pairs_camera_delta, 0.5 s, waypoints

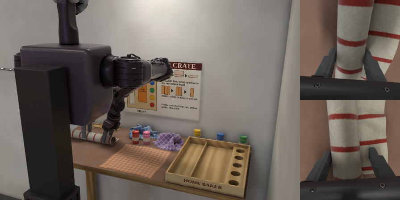R -235 204 1583, -31 87 39, 37 -26 89, 63. L -354 192 1624, -4 98 19, 38 -16 91, 45. Base. Camera 672, 0 -96 -28

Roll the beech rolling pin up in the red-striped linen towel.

R: position x=+1 y=-1 z=+3 | L: position x=+2 y=+0 z=+5 rotation rx=-17.8 ry=-2.2 rz=+6.7 grip=-5
